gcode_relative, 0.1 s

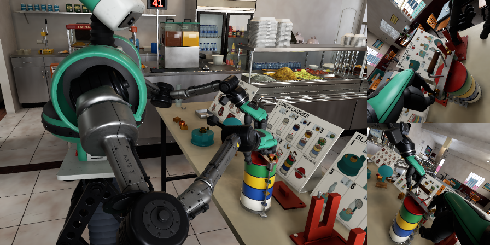R 446 -82 256, 24 37 -90, 79 46 40, 30, tips 15 16 124, 15 78 125, 6 44 74, -10 40 66, -21 39 60. L 519 81 241, 13 4 -99, -77 64 -8, 0, tips 15 -37 124, 16 -57 126, 6 -45 64, -10 -42 57, -22 -41 52. Base. Camera 85 -799 646, 17 92 -35, 98 -17 2

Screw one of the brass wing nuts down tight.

T1 G91 G1 X0.0 Y0.0 Z0.0 A0.0 B0.0 C0.0 S29.8
T2 G91 G1 X0.0 Y0.0 Z0.0 A0.0 B0.0 C0.0 S10.1
T2 M100 (thumb) 0.5 5.5 -0.1
T2 M100 (index) 0.0 -4.6 0.0
T2 M100 (middle) 0.0 1.0 3.0
T2 M100 (ring) 0.0 -1.0 1.0
